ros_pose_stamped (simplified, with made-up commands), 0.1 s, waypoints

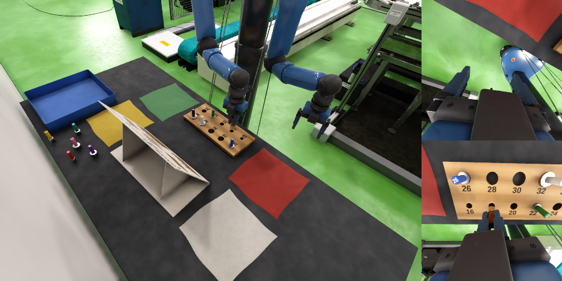R 341 141 88, -1 0 -100, -6 -100 0, 13. L 250 440 122, 0 0 -100, 0 -100 0, 94. Base. Camera 1034 413 786, -58 -32 -75, -51 86 3
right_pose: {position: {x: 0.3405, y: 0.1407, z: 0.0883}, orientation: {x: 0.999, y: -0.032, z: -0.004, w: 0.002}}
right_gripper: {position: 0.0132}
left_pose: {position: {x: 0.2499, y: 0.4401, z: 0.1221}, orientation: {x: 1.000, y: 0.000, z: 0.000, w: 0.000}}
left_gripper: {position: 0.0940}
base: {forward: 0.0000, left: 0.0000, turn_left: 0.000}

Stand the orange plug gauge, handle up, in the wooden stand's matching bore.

right_pose: {position: {x: 0.3403, y: 0.1404, z: 0.0852}, orientation: {x: 0.999, y: -0.032, z: -0.004, w: 0.001}}
right_gripper: {position: 0.0003}
left_pose: {position: {x: 0.2504, y: 0.4398, z: 0.1219}, orientation: {x: 1.000, y: 0.000, z: 0.001, w: 0.000}}
base: {forward: 0.0000, left: -0.0002, turn_left: 0.000}
